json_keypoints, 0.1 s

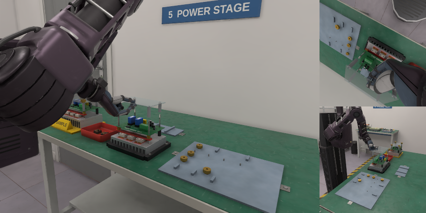R 441 -19 167, 97 -25 4, 4 -2 -100, 0, tips 13 33 104, 20 44 105, 6 44 104, -9 36 47, -18 35 43. Base. Camera -59 -476 324, 80 55 -24, 57 -82 2
{"arm": {"points": [324.8, 11.1, 162.1, 440.4, -19.2, 177.2, 441.2, -19.5, 157.2], "thumb": [13.3, 33.5, 104.1], "index": [20.2, 44.0, 104.6], "middle": [5.6, 44.1, 104.3], "ring": [-8.9, 35.9, 46.8], "little": [-18.3, 34.9, 43.0]}, "base": [0.0, 0.0, 0.000]}

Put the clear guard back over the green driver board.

{"arm": {"points": [324.0, 12.5, 156.1, 439.3, -17.7, 173.2, 440.4, -18.2, 153.2], "thumb": [15.2, 52.1, 96.1], "index": [17.5, 36.0, 100.8], "middle": [4.8, 37.6, 101.1], "ring": [-9.0, 36.1, 46.4], "little": [-17.7, 34.1, 43.7]}}
